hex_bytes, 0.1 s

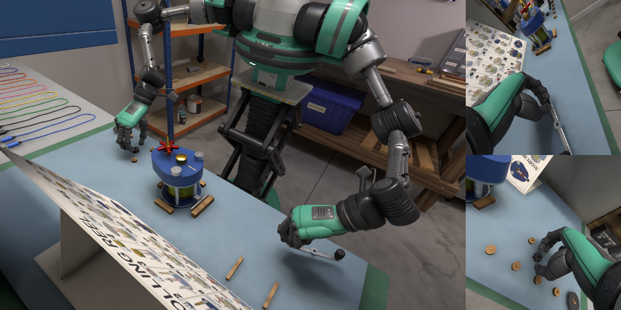R -262 478 635, -3 100 -2, -50 -3 -87, 34, tips 15 23 124, 24 71 125, 7 71 125, -10 40 66, -22 39 59. L 203 459 311, -3 100 1, 97 3 -25, 9, tips 15 -35 123, 23 -58 125, 6 -60 125, -10 -43 56, -22 -42 51. Base. Camera 525, 8 60 79, 99 -12 0

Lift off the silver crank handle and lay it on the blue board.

800800800800800800A7480080080080080080080080080080080080080080080080180083A7E97D9801FFF800800800800800800800800800800800800800800800800800800
